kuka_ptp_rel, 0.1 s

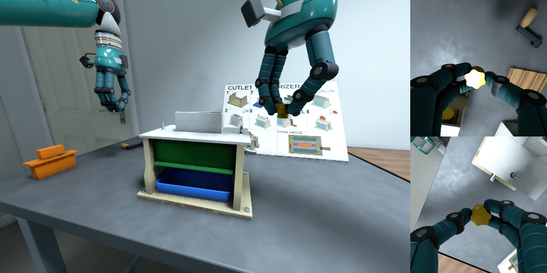R joints 116 31 -77 82 107 -93 28, 446 43 184, -1 -1 -100, 66 75 -2, 14, tips 0 -16 144, 12 15 146, -12 15 146. L joints 60 92 -29 94 -83 105 46, 426 472 180, 1 1 -100, 90 43 1, 12, tips 0 14 144, 12 -17 146, -12 -12 146. Torso joints 469. Base. Head 29 14. Camera 189 46 189, 85 47 -24, 49 -87 0

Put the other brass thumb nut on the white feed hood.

R: PTP_REL {A1 0.90, A2 -2.91, A3 0.17, A4 -3.13, A5 -0.46, A6 -0.24, A7 -0.83}
R: GRIP(0.0)
L: PTP_REL {A1 2.03, A2 -0.68, A3 -0.88, A4 3.33, A5 0.87, A6 0.18, A7 7.65}
L: GRIP(0.0)
SET_torso({t1 -1.3})
